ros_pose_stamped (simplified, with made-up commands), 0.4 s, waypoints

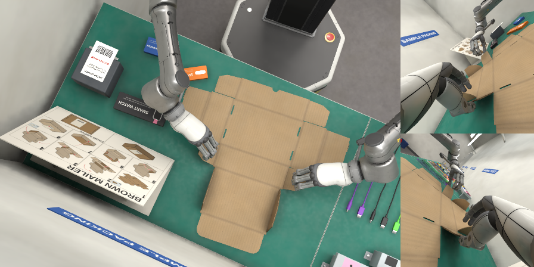R 650 -150 66, 35 37 -86, 28 84 47, 35, tips 14 23 134, 25 74 135, 6 74 135, -11 74 131. L 641 160 65, 36 -35 -87, -33 82 -47, 33, tips 14 -24 134, 25 -74 135, 6 -74 135, -11 -74 131. Base. Camera 788 -110 1414, -13 -5 -99, -34 94 0
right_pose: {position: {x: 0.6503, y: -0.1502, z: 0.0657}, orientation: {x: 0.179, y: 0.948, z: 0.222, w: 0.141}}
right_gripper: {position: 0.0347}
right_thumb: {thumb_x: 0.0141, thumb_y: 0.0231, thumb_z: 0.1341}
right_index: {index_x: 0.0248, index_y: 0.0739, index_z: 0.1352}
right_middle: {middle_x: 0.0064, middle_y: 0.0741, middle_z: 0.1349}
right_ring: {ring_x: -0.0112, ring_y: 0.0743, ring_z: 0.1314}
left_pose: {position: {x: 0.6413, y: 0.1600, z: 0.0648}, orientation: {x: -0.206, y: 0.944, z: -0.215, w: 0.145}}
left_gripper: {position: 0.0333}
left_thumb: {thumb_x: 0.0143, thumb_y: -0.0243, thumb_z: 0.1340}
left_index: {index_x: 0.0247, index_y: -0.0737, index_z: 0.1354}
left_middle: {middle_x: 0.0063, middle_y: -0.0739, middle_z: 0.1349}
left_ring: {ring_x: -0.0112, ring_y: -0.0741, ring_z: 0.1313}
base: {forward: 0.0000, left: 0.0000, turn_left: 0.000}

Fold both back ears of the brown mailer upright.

right_pose: {position: {x: 0.6459, y: -0.1092, z: 0.0957}, orientation: {x: 0.184, y: 0.924, z: 0.300, w: 0.149}}
right_gripper: {position: 0.0221}
right_thumb: {thumb_x: 0.0161, thumb_y: 0.0355, thumb_z: 0.1326}
right_index: {index_x: 0.0247, index_y: 0.0731, index_z: 0.1355}
right_middle: {middle_x: 0.0064, middle_y: 0.0735, middle_z: 0.1354}
right_ring: {ring_x: -0.0112, ring_y: 0.0739, ring_z: 0.1314}
left_pose: {position: {x: 0.6363, y: 0.1156, z: 0.0948}, orientation: {x: -0.211, y: 0.919, z: -0.295, w: 0.156}}
left_gripper: {position: 0.0229}
left_thumb: {thumb_x: 0.0158, thumb_y: -0.0354, thumb_z: 0.1327}
left_index: {index_x: 0.0247, index_y: -0.0733, index_z: 0.1355}
left_middle: {middle_x: 0.0063, middle_y: -0.0734, middle_z: 0.1354}
base: {forward: -0.0001, left: -0.0001, turn_left: 0.000}
